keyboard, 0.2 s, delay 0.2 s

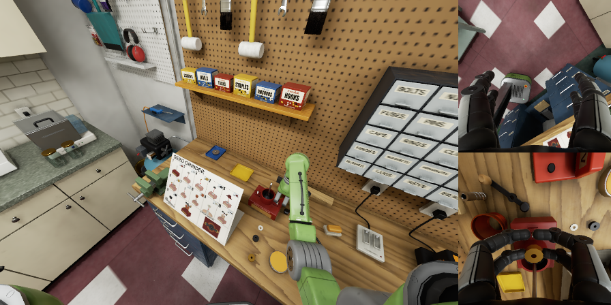R 260 675 414, 0 100 0, -60 0 -80, 2, tips 18 -13 128, 18 6 126, -18 18 130, -18 -22 130. L -672 552 35, 0 100 0, -19 0 98, 126, tips 18 74 147, 18 -74 147, -18 -74 147, -18 74 147. Base. Head -2 42. Camera 803, 0 66 75, 100 0 0

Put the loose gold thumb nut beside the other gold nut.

R> a20 r13 s12 x1
